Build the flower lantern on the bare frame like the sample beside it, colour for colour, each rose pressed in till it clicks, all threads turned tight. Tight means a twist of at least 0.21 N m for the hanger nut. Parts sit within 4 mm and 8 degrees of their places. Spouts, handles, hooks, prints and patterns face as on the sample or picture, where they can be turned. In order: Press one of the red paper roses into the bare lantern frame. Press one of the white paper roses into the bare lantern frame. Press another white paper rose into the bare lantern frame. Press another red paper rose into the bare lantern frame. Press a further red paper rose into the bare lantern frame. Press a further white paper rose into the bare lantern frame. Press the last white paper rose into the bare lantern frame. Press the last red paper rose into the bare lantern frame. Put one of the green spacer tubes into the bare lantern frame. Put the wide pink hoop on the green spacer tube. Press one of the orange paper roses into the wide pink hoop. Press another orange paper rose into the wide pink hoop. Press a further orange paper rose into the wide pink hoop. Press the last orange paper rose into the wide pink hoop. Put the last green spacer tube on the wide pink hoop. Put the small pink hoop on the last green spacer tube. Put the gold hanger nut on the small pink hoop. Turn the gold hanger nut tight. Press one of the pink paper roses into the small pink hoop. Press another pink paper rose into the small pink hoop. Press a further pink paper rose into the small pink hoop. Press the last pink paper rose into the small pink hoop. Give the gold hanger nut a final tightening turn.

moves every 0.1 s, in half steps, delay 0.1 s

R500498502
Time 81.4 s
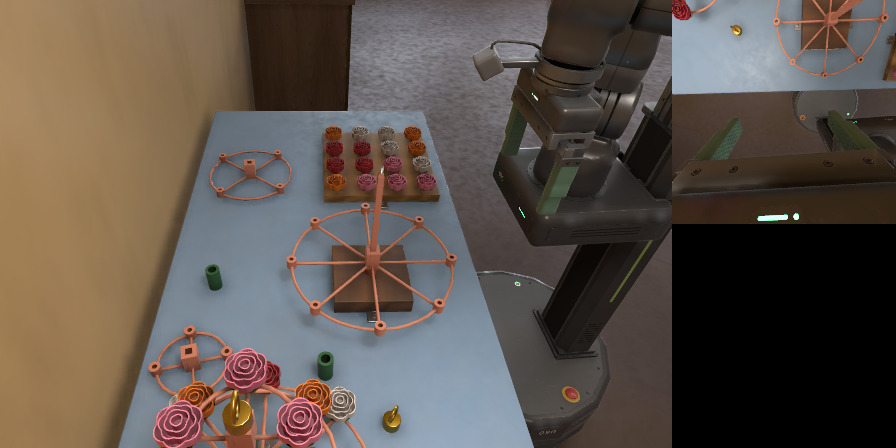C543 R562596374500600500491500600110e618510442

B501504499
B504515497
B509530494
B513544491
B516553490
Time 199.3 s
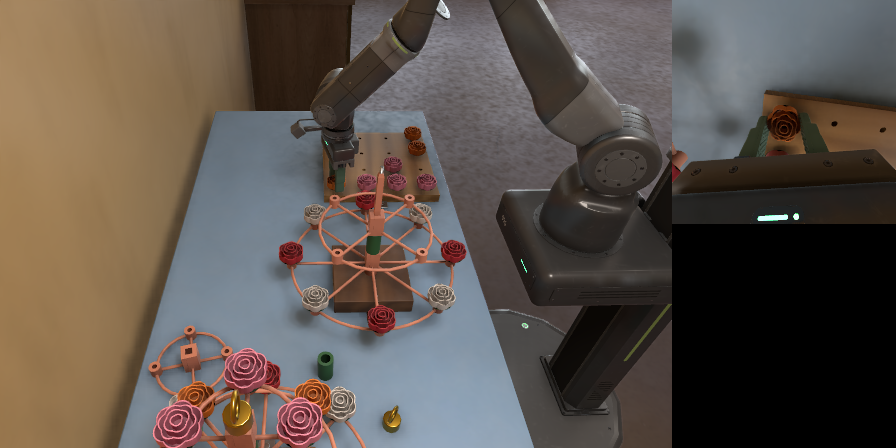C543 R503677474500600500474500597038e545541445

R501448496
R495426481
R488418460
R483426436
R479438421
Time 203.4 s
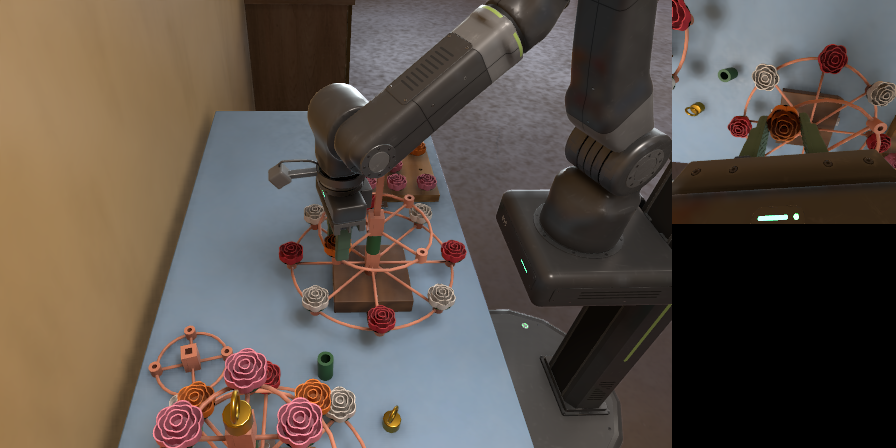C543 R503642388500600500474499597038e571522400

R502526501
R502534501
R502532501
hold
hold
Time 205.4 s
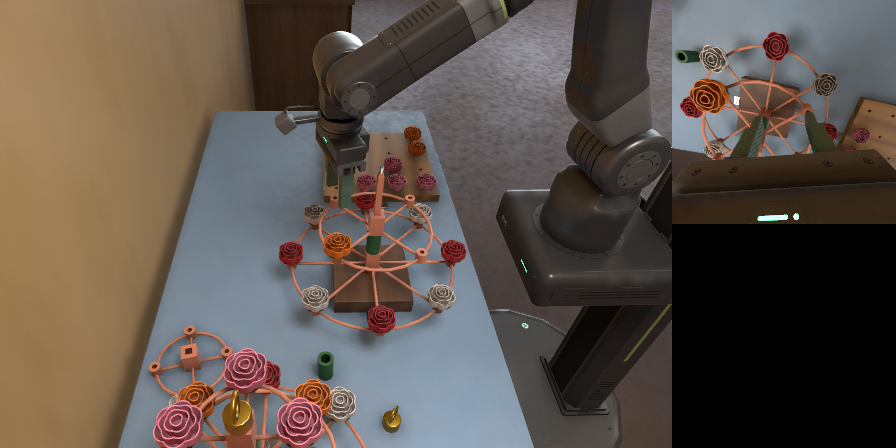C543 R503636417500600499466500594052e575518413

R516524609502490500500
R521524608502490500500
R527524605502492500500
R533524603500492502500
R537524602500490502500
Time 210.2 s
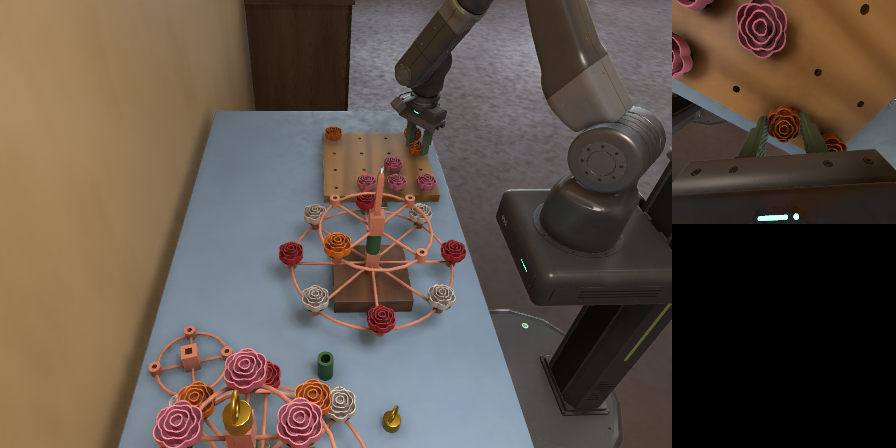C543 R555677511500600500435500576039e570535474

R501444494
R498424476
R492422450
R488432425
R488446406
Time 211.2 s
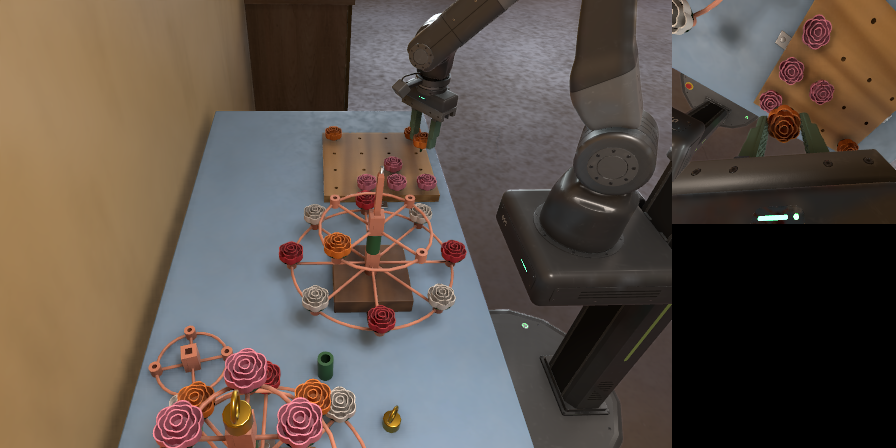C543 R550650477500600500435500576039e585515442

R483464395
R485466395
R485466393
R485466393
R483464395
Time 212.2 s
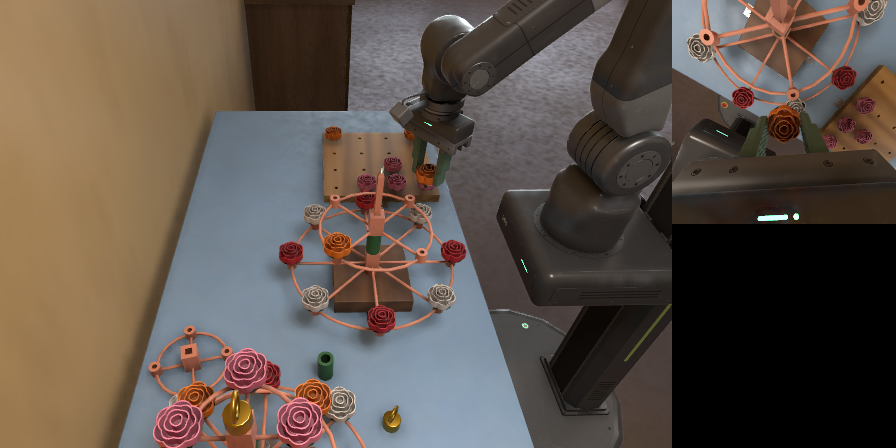C543 R542632421500600500435500576039e608508420

R483468393
R481472394
R482480399
R487496421500500500500
R491508445
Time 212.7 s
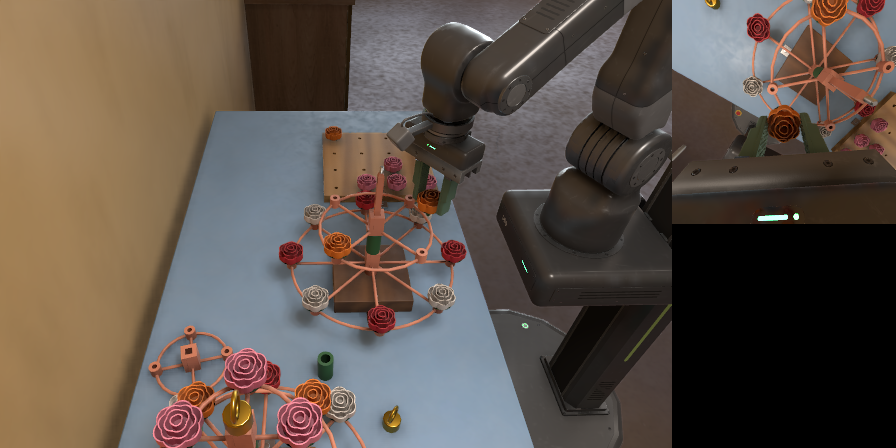C543 R539625394500600500435500576039e608508416

R494508473
hold
hold
R500500500
hold
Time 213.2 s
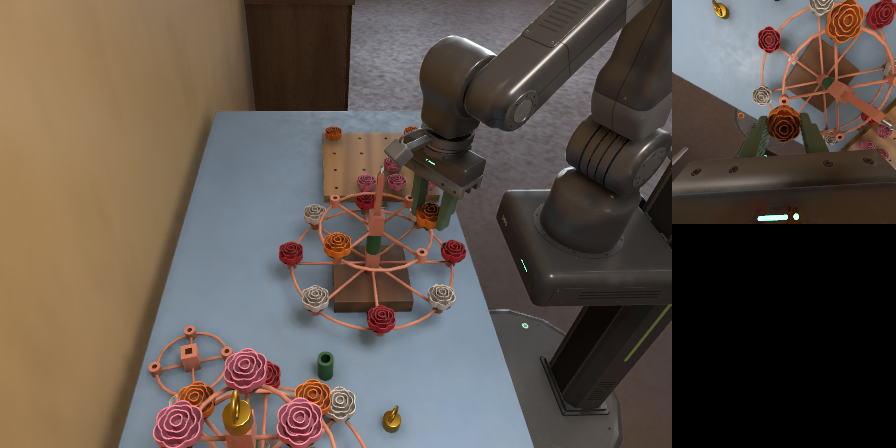C543 R538626389500600500435500576039e605509412

hold
hold
R500500502
hold
R500500502
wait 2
R500532502500502500500
R500562502
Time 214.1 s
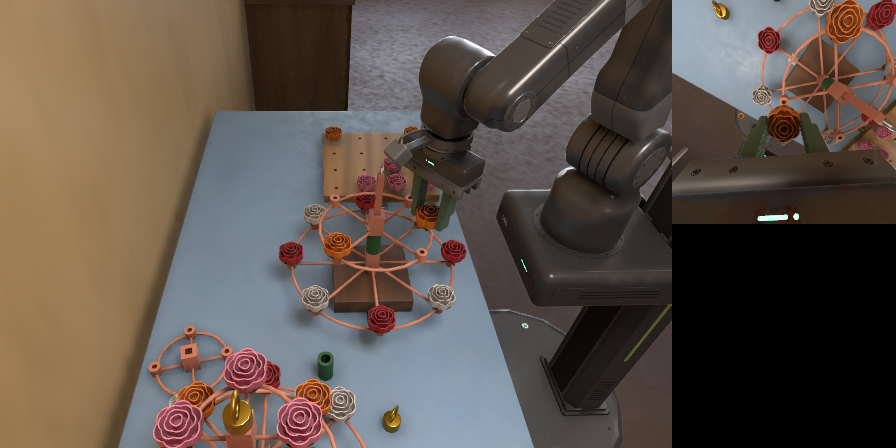C543 R537627389500600500435500576039e605509412

R498562500
R500542500498500500494
R502530501
R502522501
R500516502
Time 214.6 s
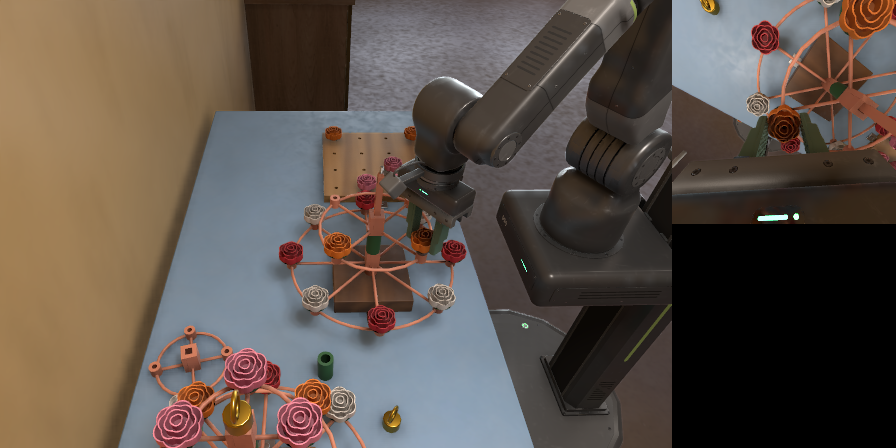C543 R537640389500600500436500577039e596511407

R500512500
R500514500
R502518501
R500524502
R500530502
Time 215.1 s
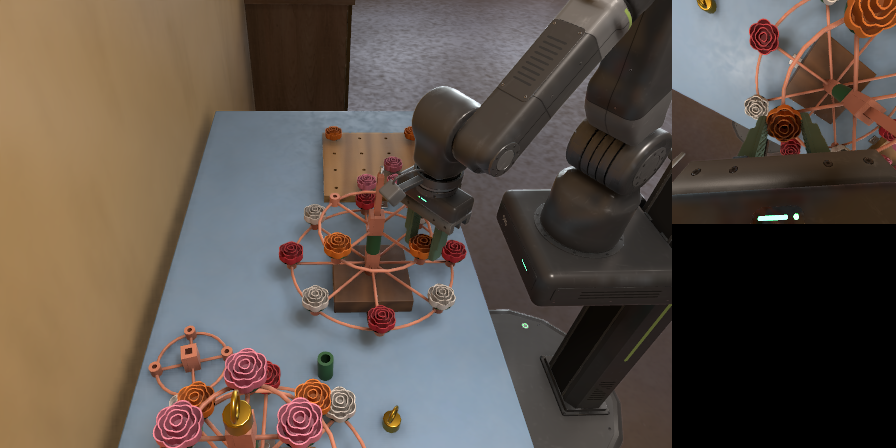C543 R537643389499600500436500577041e593512405

R500532502
hold
hold
R500512502
R500498502499500496510
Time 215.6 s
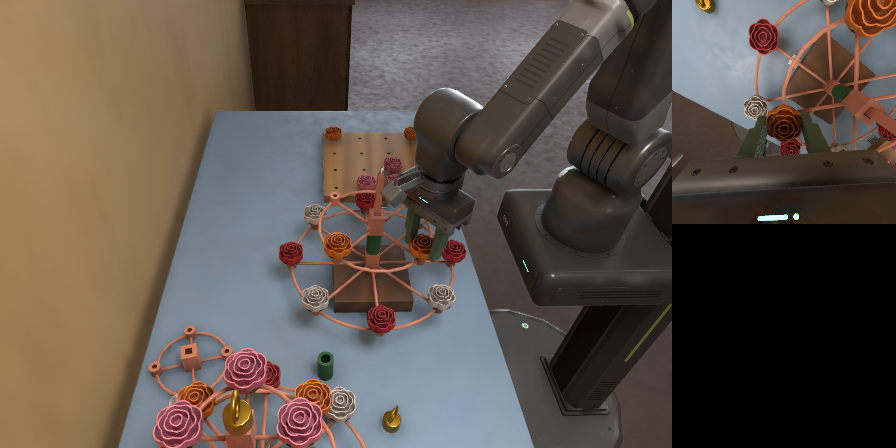C543 R537643389499600500436499576042e593512405

R500496502
hold
R500498502
hold
hold
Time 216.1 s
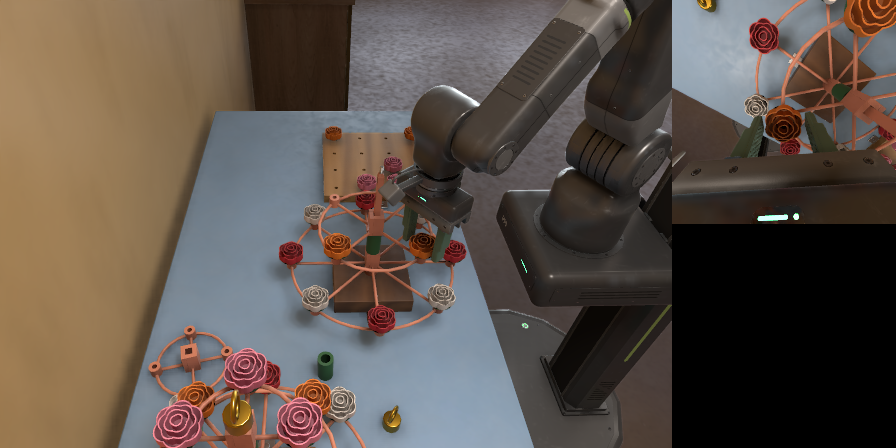C543 R537643389500600500436500576052e593512405

R500496500
R500474500
R501452506
R506446535
R512458569
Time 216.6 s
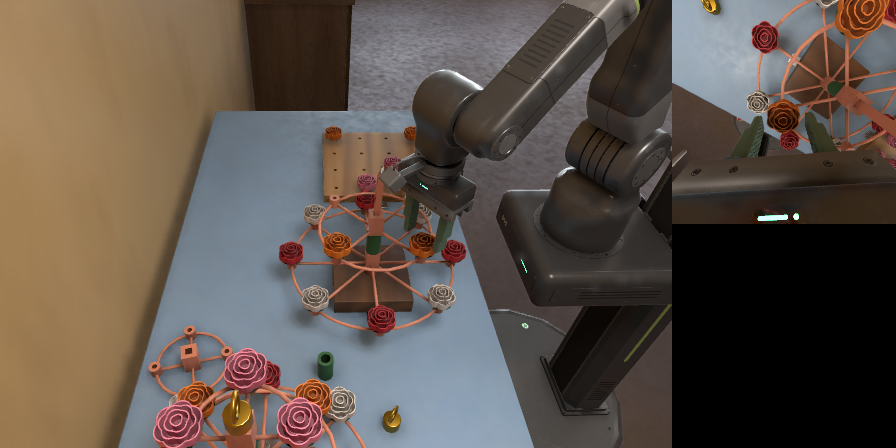C543 R537636390500600500436500576052e597511408

R514484593
R514506602
R513518606
R511522606
R504524606
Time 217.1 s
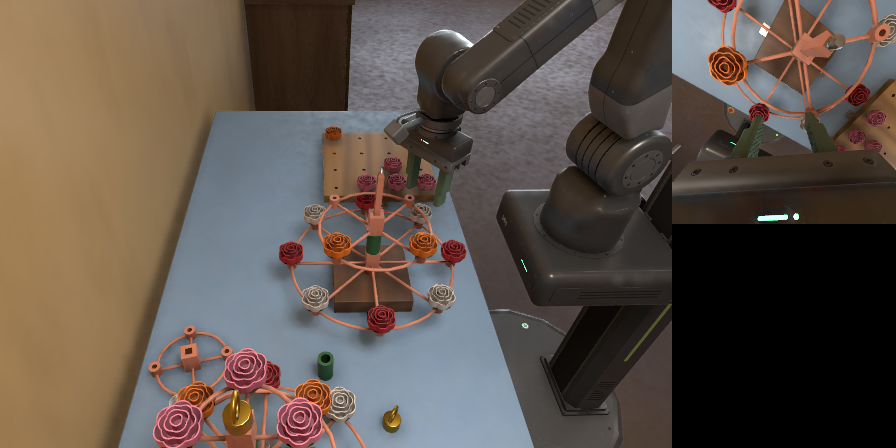C543 R541634416500600499436501577052e604509417

R496526606
R488526606
R482526605
R475526604
R469526604
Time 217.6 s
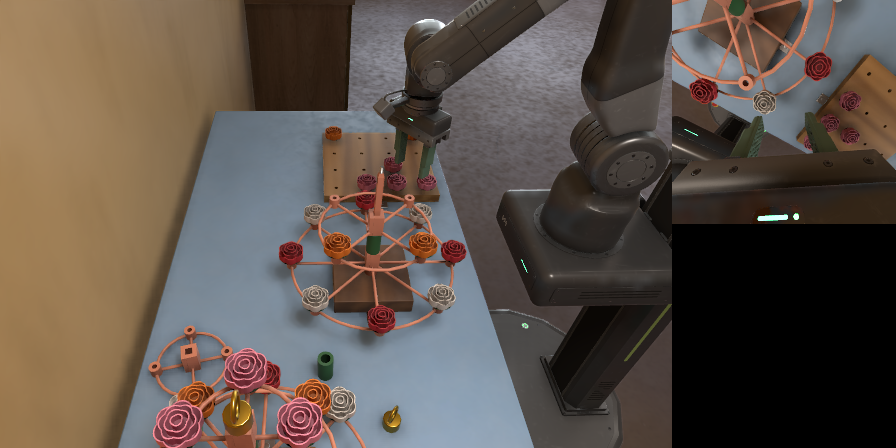C543 R538641443500600499436501577052e595510423

R464526601
R462526599
R459526598
R457526598
R457526596
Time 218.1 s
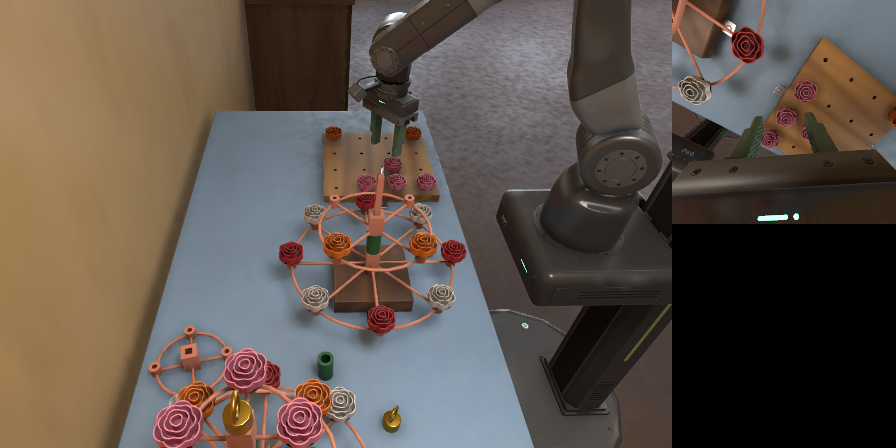C543 R528648470501600499436501577052e578517436

R457526596
R459524596
R459524594
R459524594
R459526594
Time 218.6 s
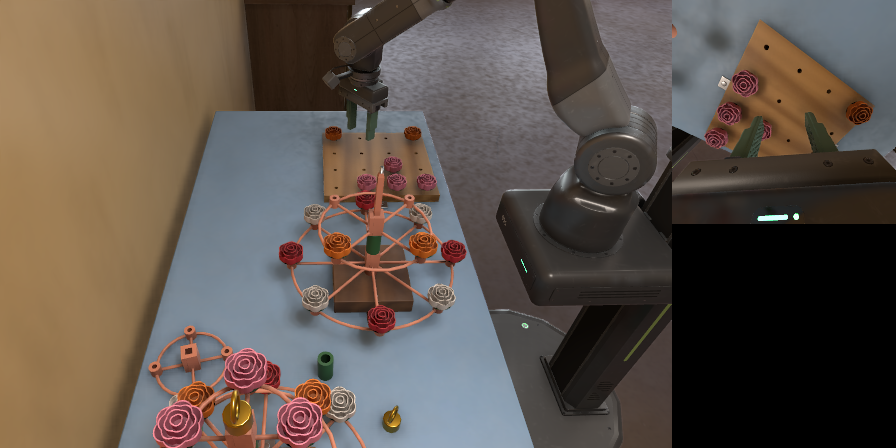C543 R516655496501600499436501576052e564528451

R459526594
R460528592
R461534587
R465538580
R475538559
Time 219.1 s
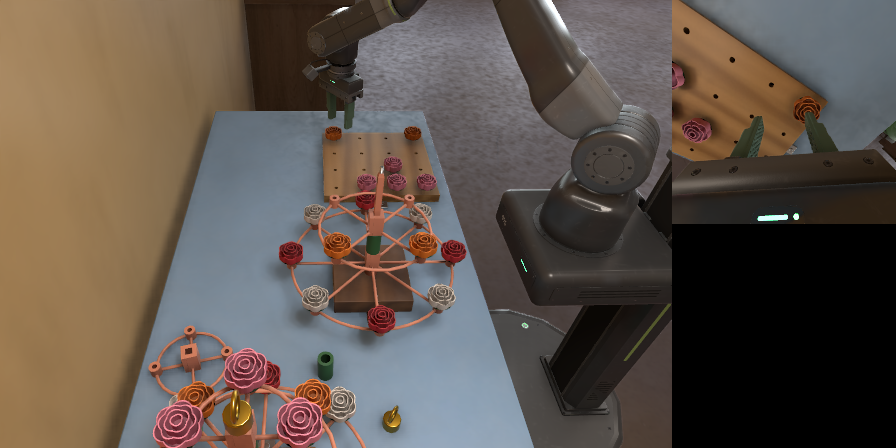C543 R505663521501600499436501576052e553543467

R485534534
R495518514
hold
hold
R501498498
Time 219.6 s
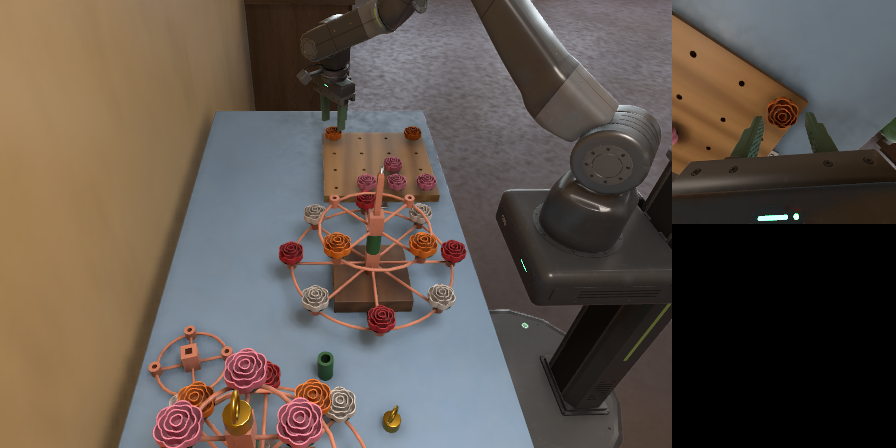C543 R502669528501600500436501577052e549552474

hold
hold
hold
R503496497
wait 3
R501516498500500502497
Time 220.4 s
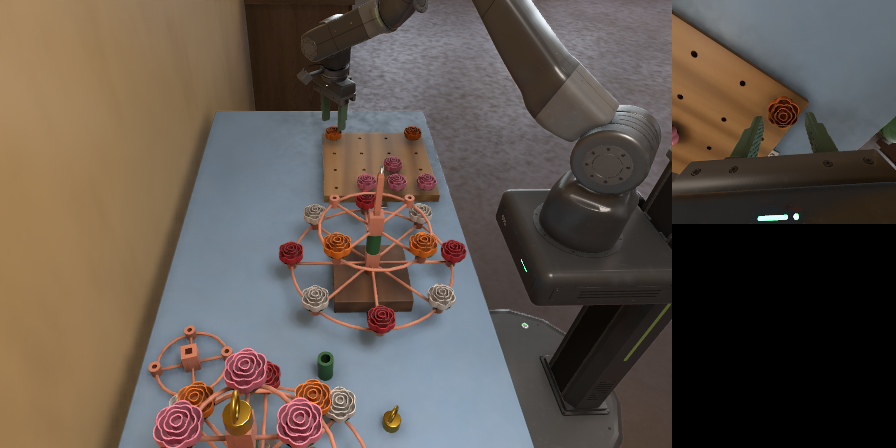C543 R502669528500600500436500577052e549552473

R503532495
R503534497
R501526498
R501518498
R501508498500500500497
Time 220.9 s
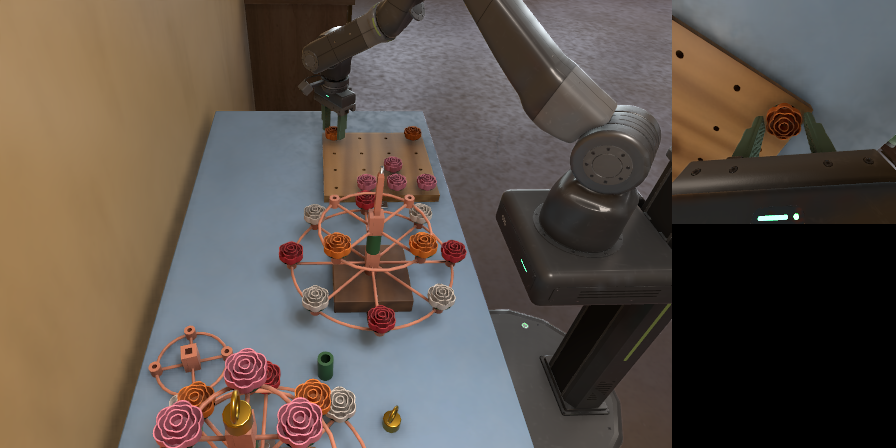C543 R502676527500600500436500577049e547555475

R502502500
R502500500500500500497
hold
R501498498500500500497
hold
hold
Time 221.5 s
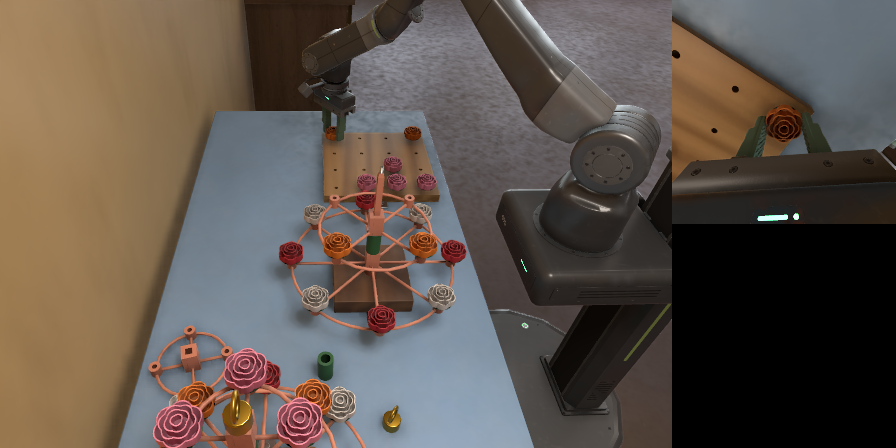C543 R502677527500600500436500577042e547556475

R501498498500500500497
hold
hold
R502498500
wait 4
R501472498
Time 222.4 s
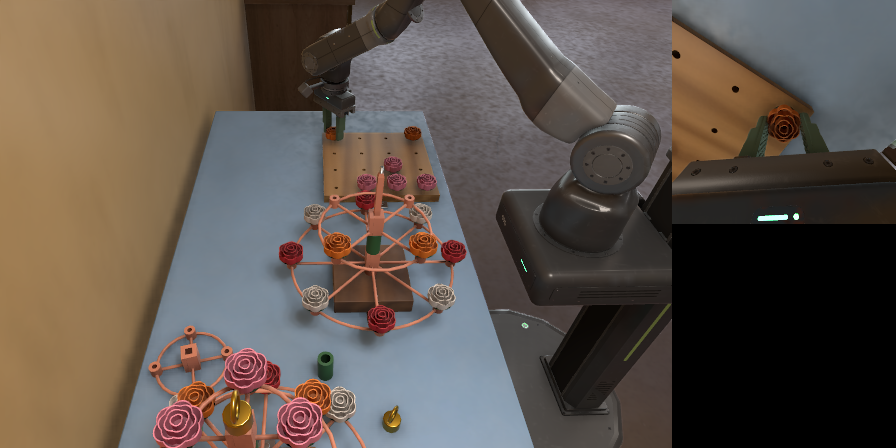C543 R502677527500600500436500577039e547556475

R501446496
R501426479
R502422458
R500426432
R500440414
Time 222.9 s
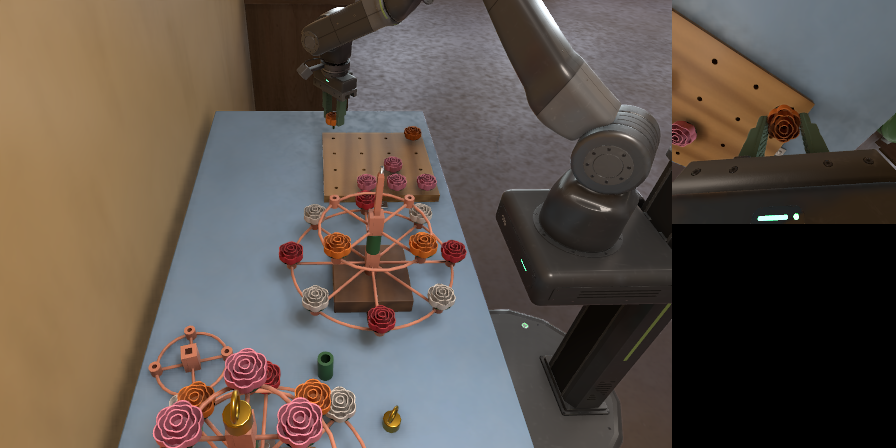C543 R502662522500600500436500577039e551547470

R502450403
R502456403
R501458401
R501460401500500500500
R501460399
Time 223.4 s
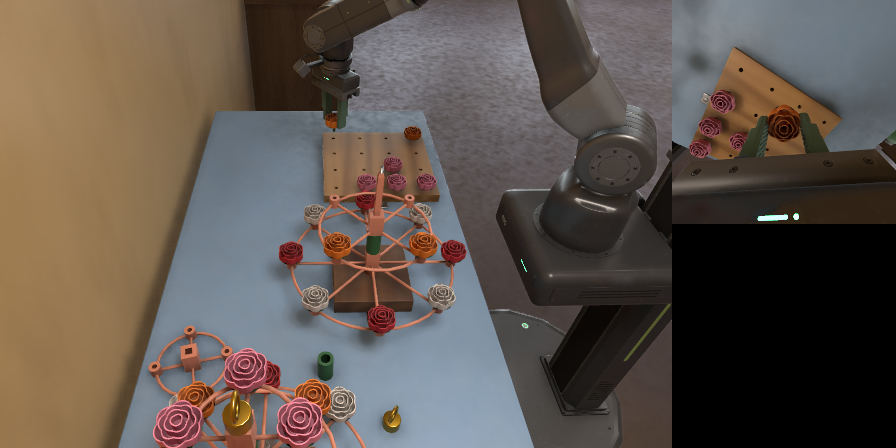C543 R502649496500600500436500577039e558533453

R501460399
R501460401
R501462401
R501462399
R501460399
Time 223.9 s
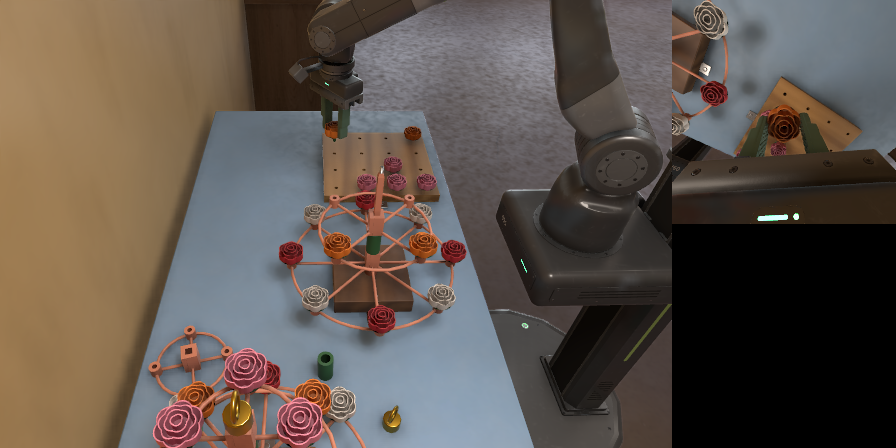C543 R502639469500600500436500577039e566524437

R501460401
R501462401
R501464401
R501464401
R501468401
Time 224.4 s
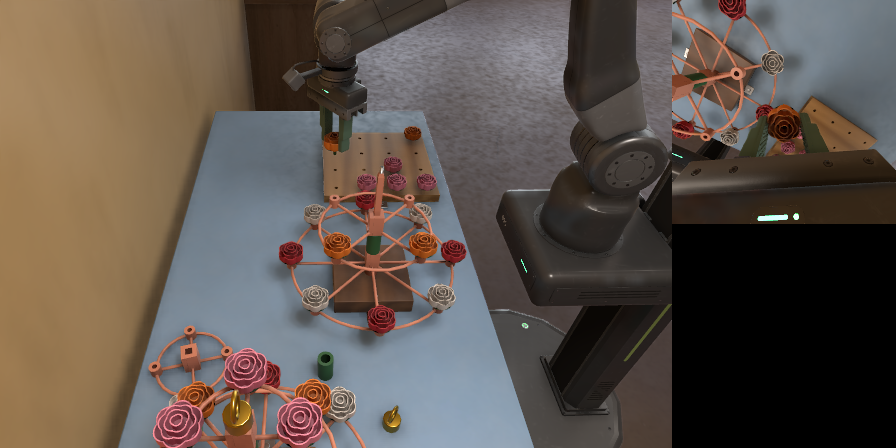C543 R502629443500600501436500577039e574518425

R501476407
R501492428
R503504450
R502506475
hold
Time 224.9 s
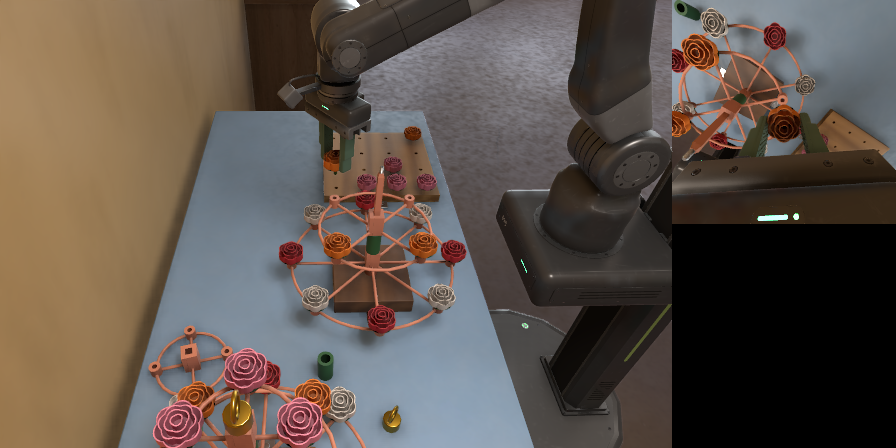C543 R502626423500600500436500577039e579516417

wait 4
R502500501
hold
hold
R502498501
hold
hold
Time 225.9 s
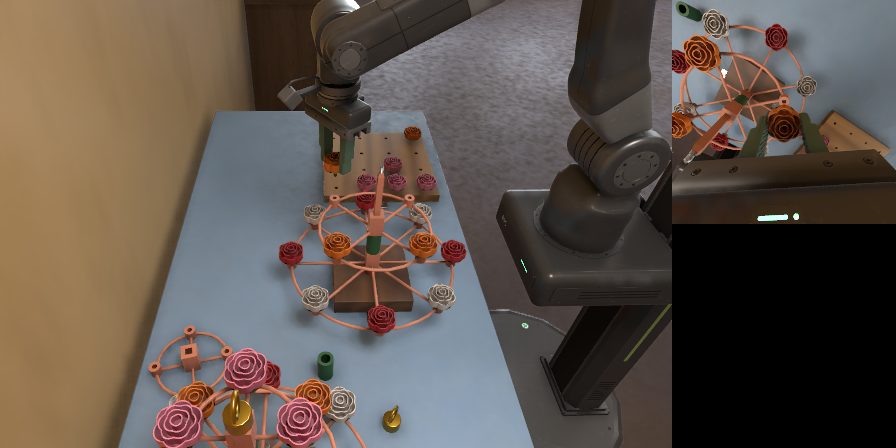C543 R502627423500600500436500577039e578516417

R502532500
R502564500
R500564500
R502542500500500500495
R502526500
R502520500500500502493
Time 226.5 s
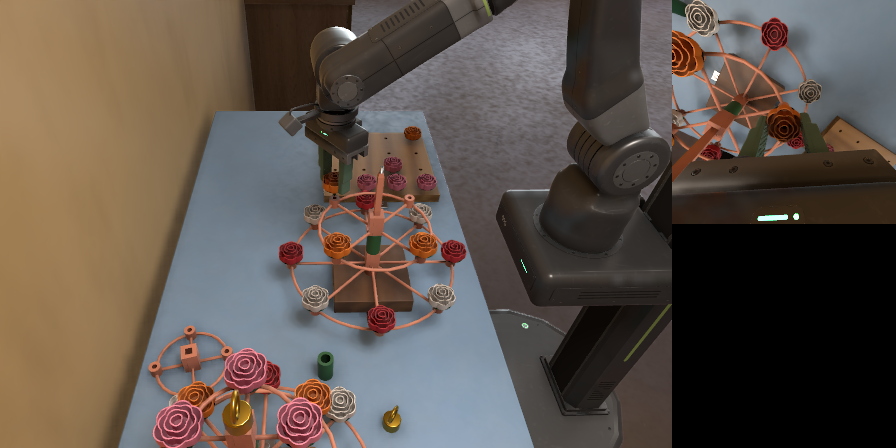C543 R502638423500600500436500577040e572519416

R502516500
R502512501
R502514501
R502520501
R502524500
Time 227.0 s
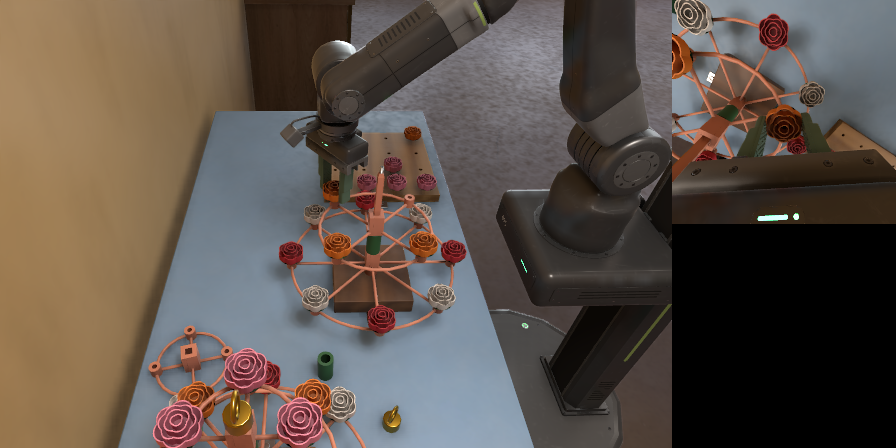C543 R502643423500600500436500577042e569521416

R502530501
R502532501502500501500
hold
hold
R502510501
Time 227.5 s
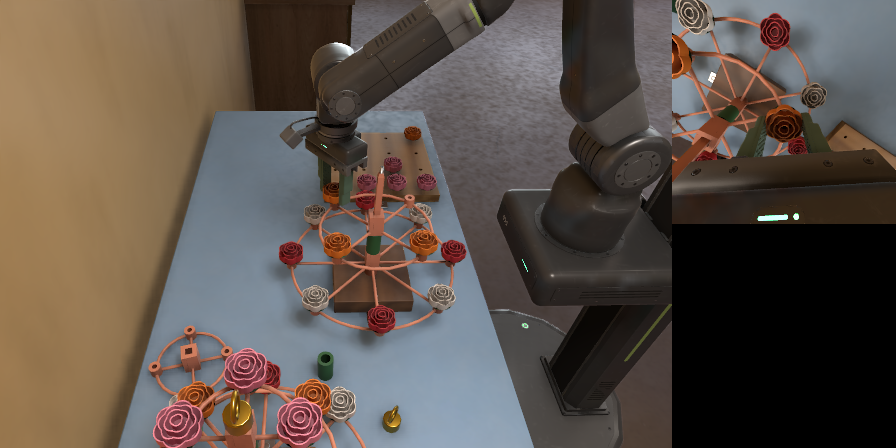C543 R502644423501600499435502576042e567521416

R502494501504500501510
R502492501
hold
R502496500500500502500
R502496500
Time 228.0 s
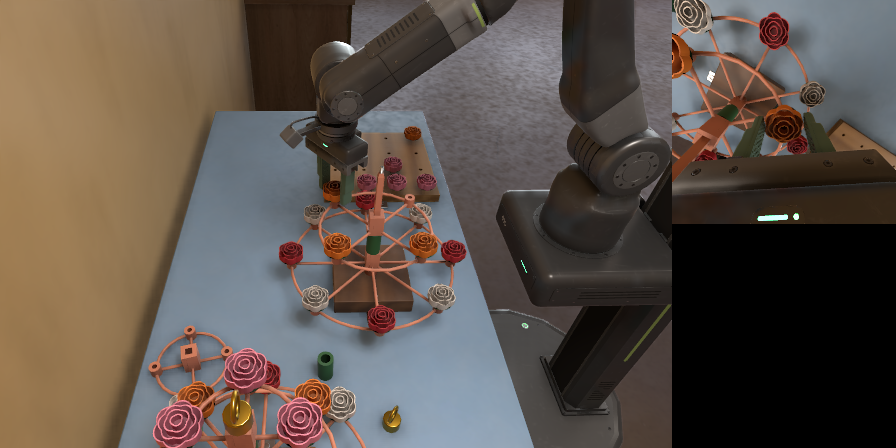C543 R502643423500600500435500576052e569521416

hold
R502494501
R502472500
R506452507
R521468538
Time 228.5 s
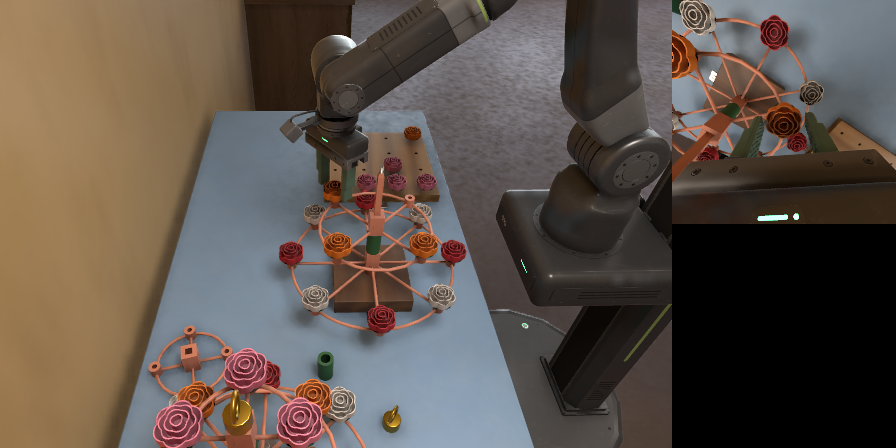C543 R502639423500600500435500576052e570520416

R538502575
R549522593
R552524597
R552524597
R552524597
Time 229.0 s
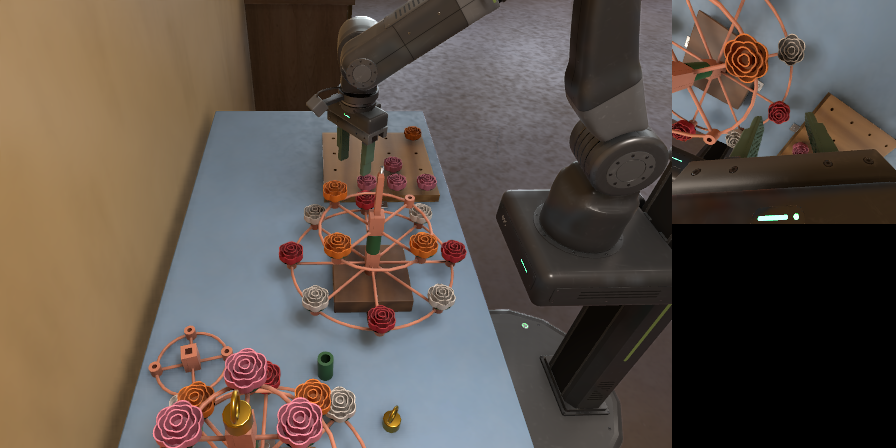C543 R512641444500600500435500576052e575517424

R552524597
R552524597
R550524597
R550526597
R549526595
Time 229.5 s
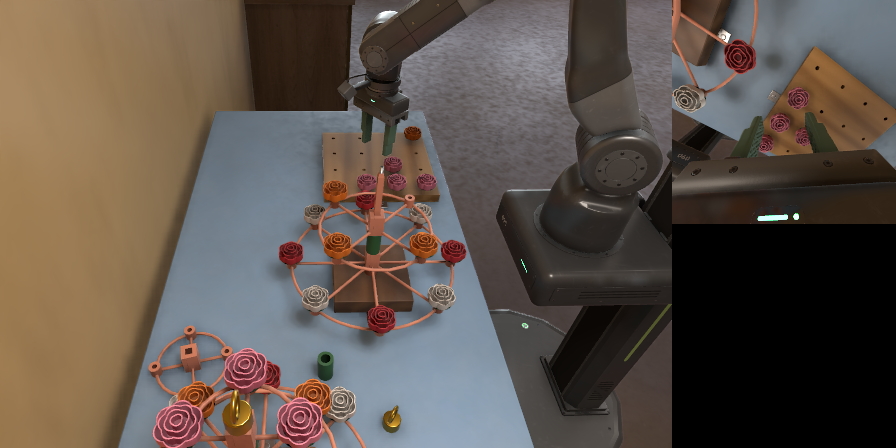C543 R525647471500600500435500576052e576518436

R551524595
R552524597
R550524597
R549524595
R549524595
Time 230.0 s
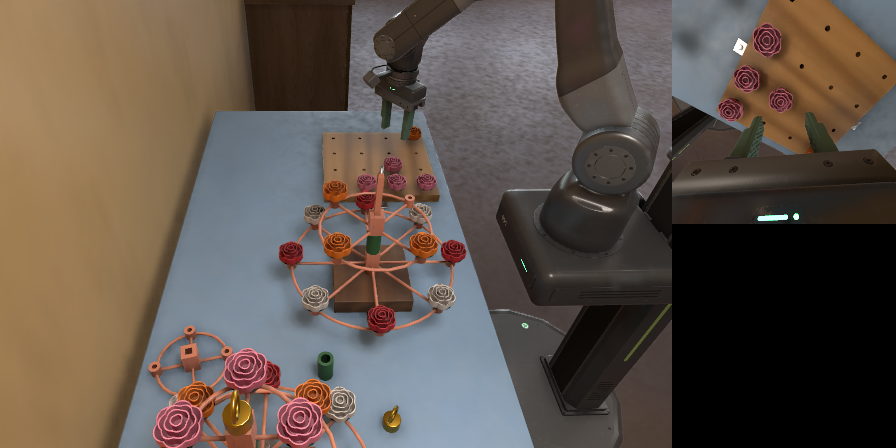C543 R538654497500600500435500576052e575522451

R551526595
R551530593
R548534589
R542538583
R531540561
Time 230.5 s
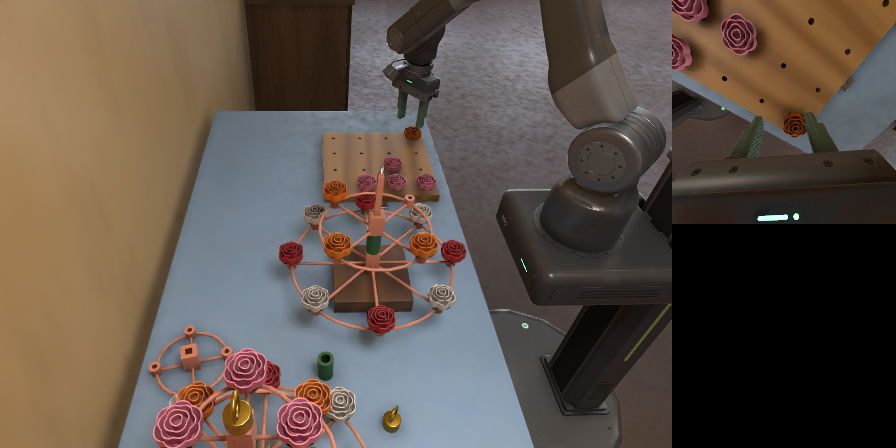C543 R551663522500600500435500576052e576529470

R521536536
R510520514
R503506503
hold
hold
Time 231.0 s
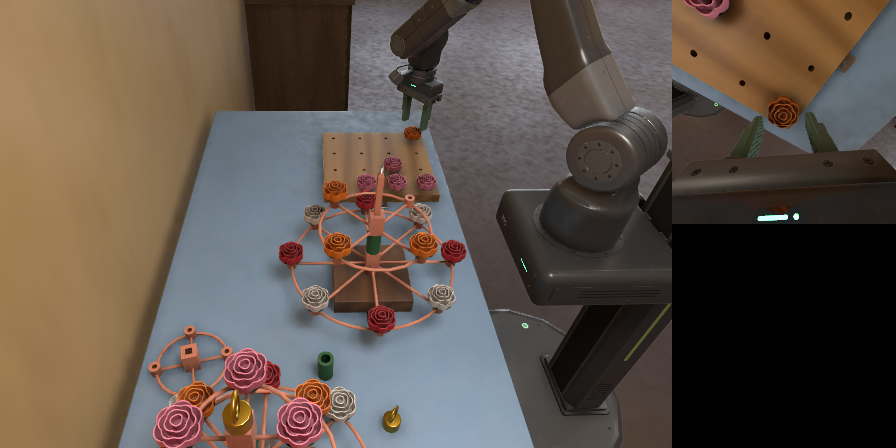C543 R555669530500600500435500576052e575535479

hold
hold
R499498496
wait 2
R501498498
hold
R501500498500500500497
R501516498
R501530498498498500500
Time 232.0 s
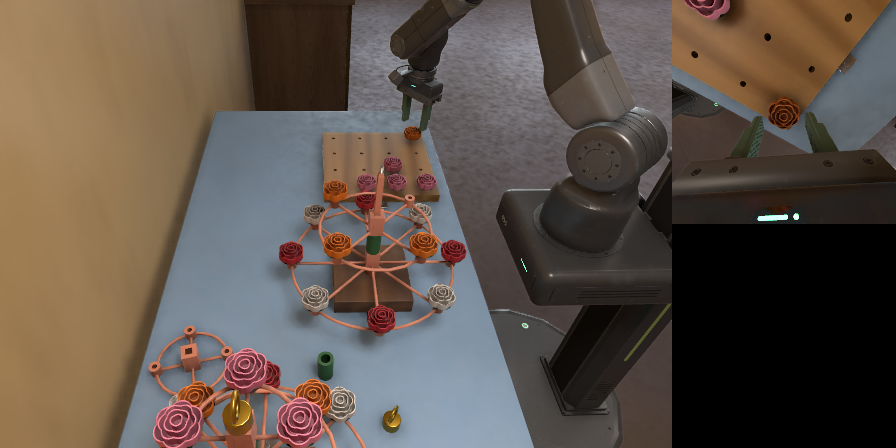C543 R555669529500600500435500576052e575535479

R501534498498498500497
R502528500
R501518498502500500497
R501508498
R501502498500500500497
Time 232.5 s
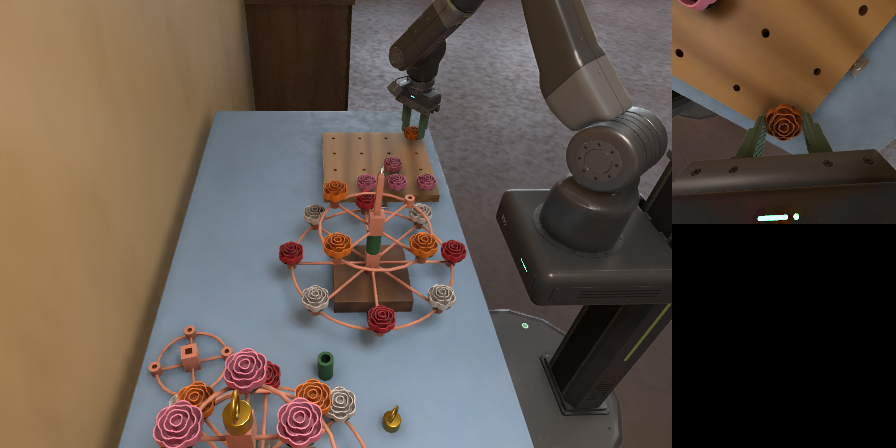C543 R555677529500600500435500576044e572540482

hold
hold
R502500500500500500497
hold
hold
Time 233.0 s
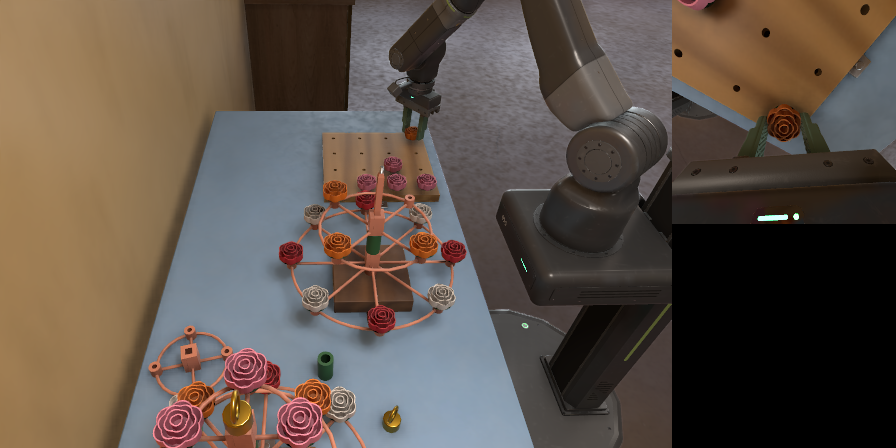C543 R555677529500600500435500576040e572540482

R500500498
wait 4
R501472498
R501446496
R497426478
R494422456
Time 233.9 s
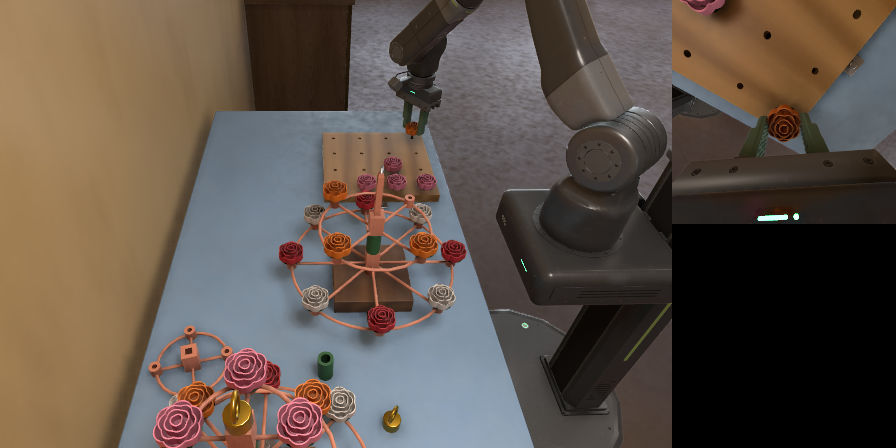C543 R555671529500600500435500576039e574536480

R488428431
R486442413
R483452403500500500500
R485456401
R485458401
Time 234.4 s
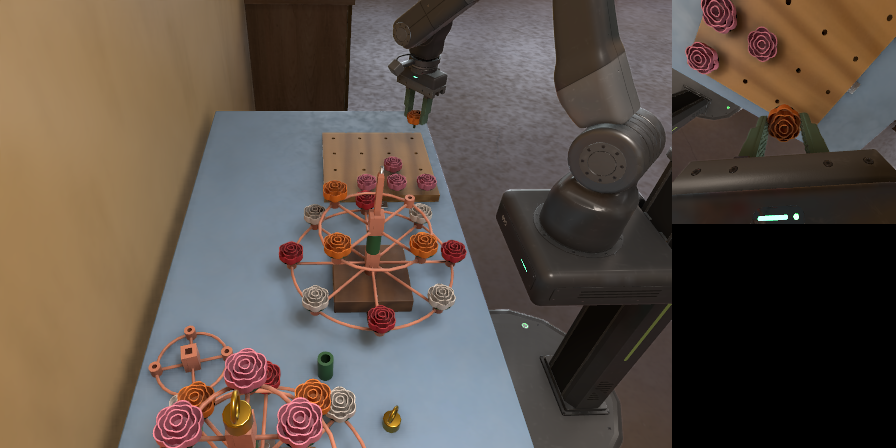C543 R551654510500600500435500576039e580523461

R485460401
R482462399
R482462399
R482462399
R484462399
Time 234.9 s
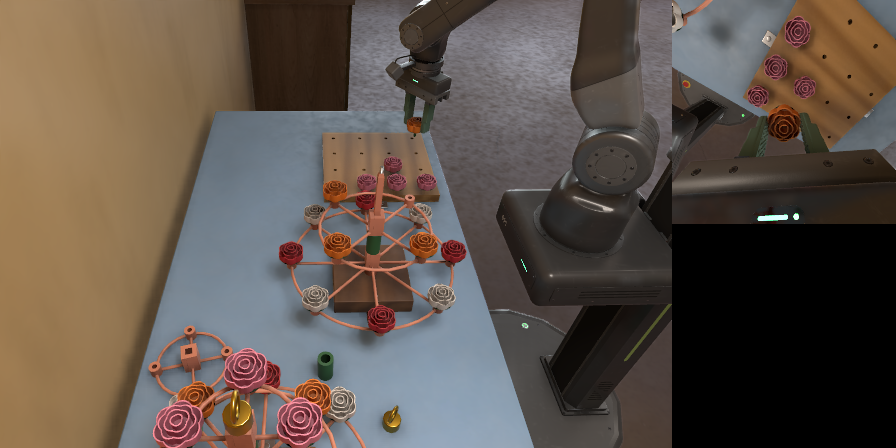C543 R547644484500600500435500576039e588514441

R482462399
R482462399
R482462399
R482462399
R480462400
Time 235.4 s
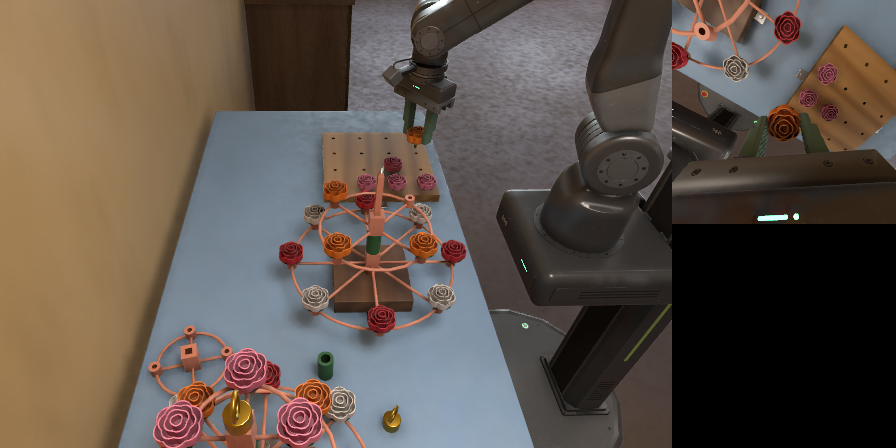C543 R543634457500600500435500576039e600509427

R480464400
R481470402
R482478406
R484492426
R490504449
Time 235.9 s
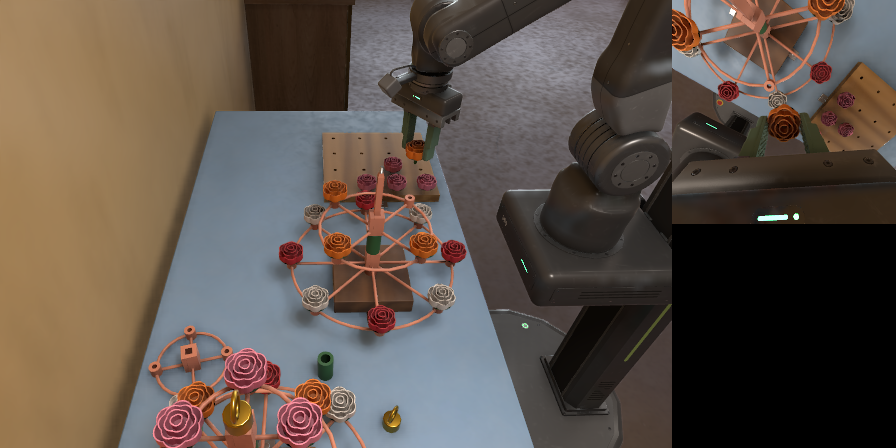C543 R538626431500600501435500576039e609508421

R494506473
R498502490500500500500
hold
hold
hold
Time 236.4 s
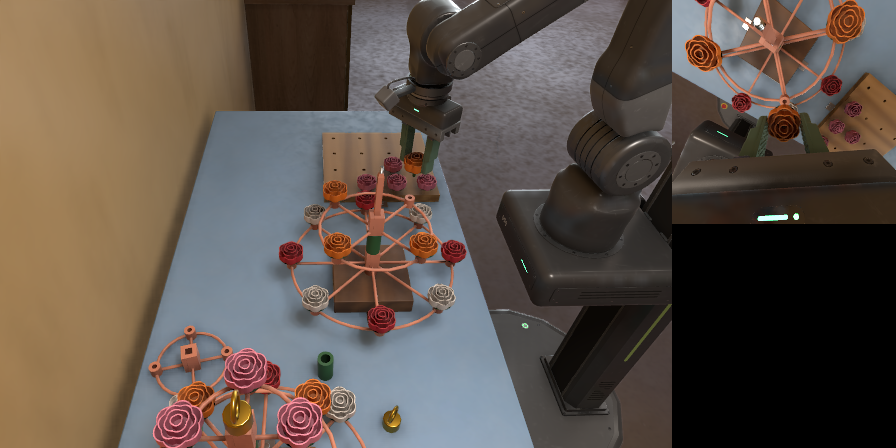C543 R537626424500600500435500576039e608508420

hold
R500500502
hold
R500500502
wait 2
R500500500
R500518500
R500550500
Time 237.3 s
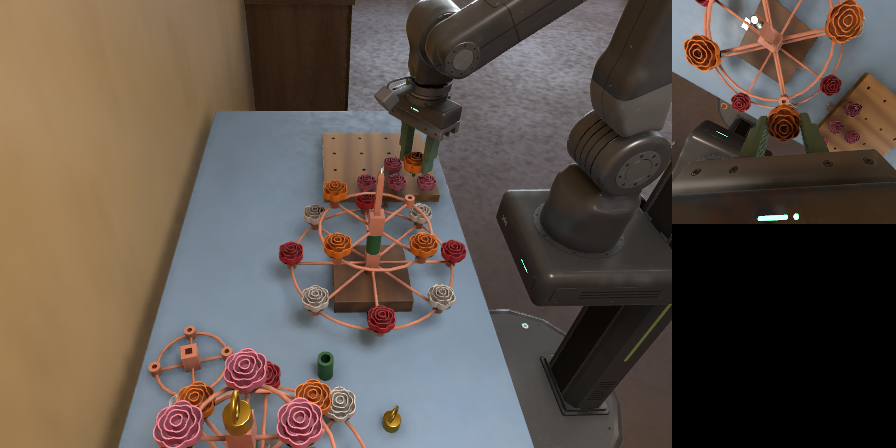C543 R537627424500600500435500576039e607508420

R500564500498500500500
R500554500
R500536500500500500494
R502526500
R502518500500500500492
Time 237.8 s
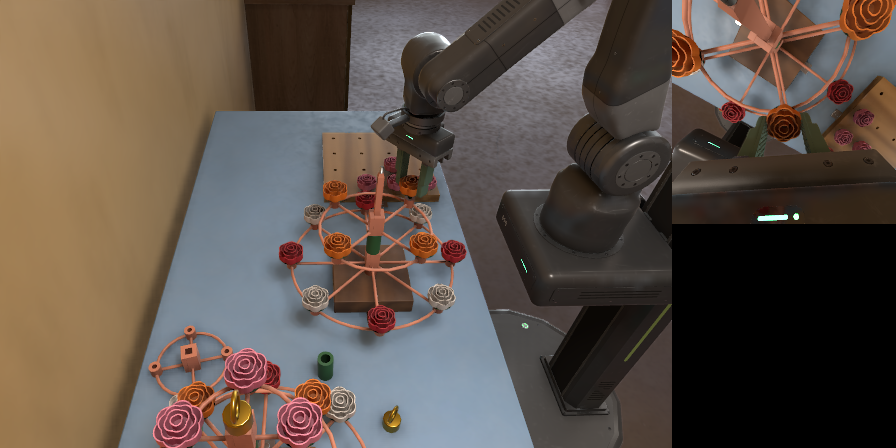C543 R536640424500600500435500576041e596510418

R502512501
R500512502
R500516500
R502520500
R502526500
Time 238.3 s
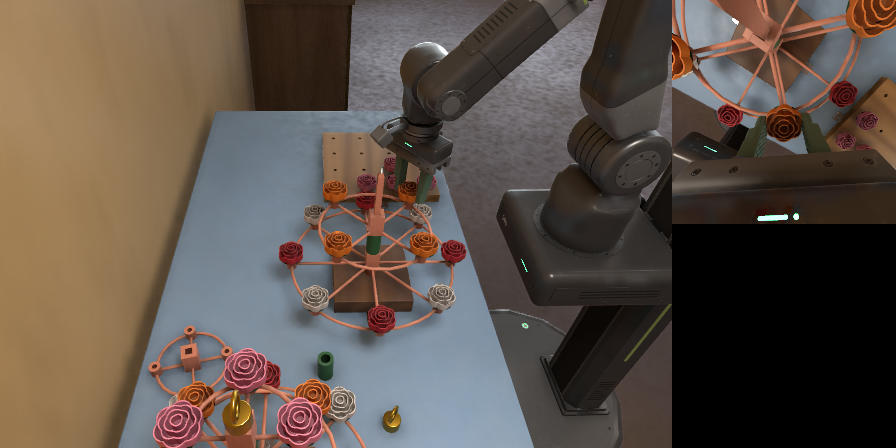C543 R536643424500600500435500576042e592511418

R500528500
R500528500
hold
hold
R500510500
R500496500503502497510
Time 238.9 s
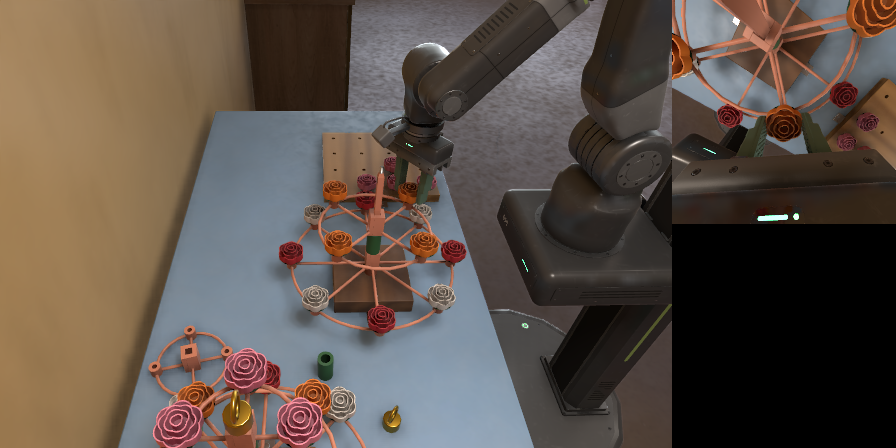C543 R537643424499600499435500576042e592511418

R500494500
R500496500500500500500
hold
hold
hold
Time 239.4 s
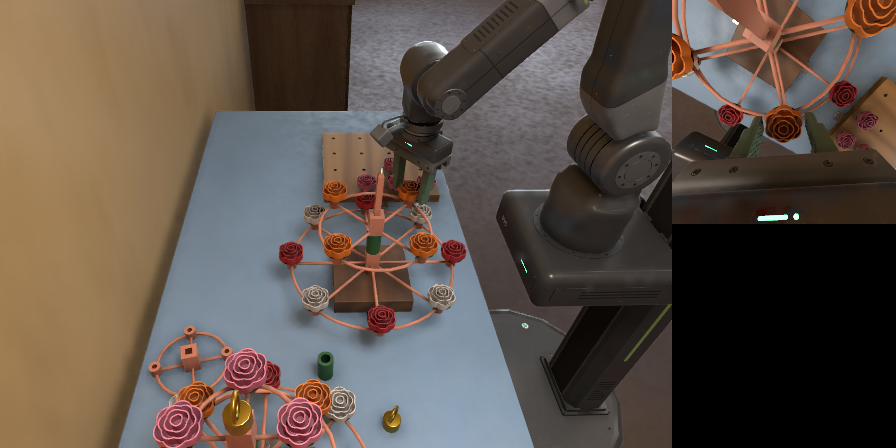C543 R536643424500600500435500576052e593511418

R502496500
R502474500
R501450498
R504430481
R505426460
R508452430500502500500
